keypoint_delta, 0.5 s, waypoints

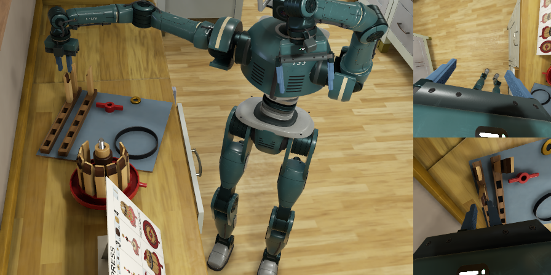R -447 1133 1601, 0 100 0, 99 0 -14, 24. L 306 766 1063, 21 94 -27, -96 26 14, 110. Base. Camera 2239, 5 67 74, 100 -7 0

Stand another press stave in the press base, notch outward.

R499540500500500499501500502 L500500500 B500500500
